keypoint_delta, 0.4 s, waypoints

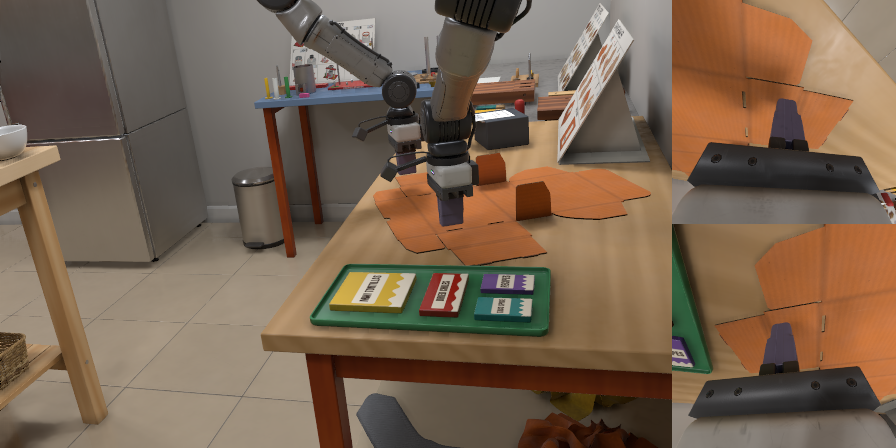R 150 419 1090, 0 100 2, -13 -2 99, 0. L 106 419 1419, 0 100 -2, -13 2 99, 0. Base. Camera 469, -4 35 94, 99 12 0

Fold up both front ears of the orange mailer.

R459532465501499497501500497 L451531522499500509500501500 B500500500
